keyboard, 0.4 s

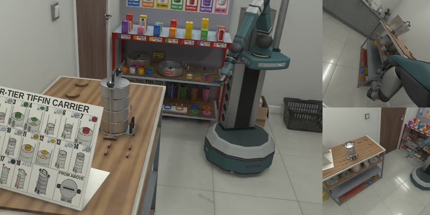R 421 761 1872, -5 100 -6, -61 -7 -79, 15, tips 17 26 106, 17 68 108, 6 43 74. Base. Camera 1620, 3 45 90, 100 -6 0

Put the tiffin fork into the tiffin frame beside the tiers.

> f34
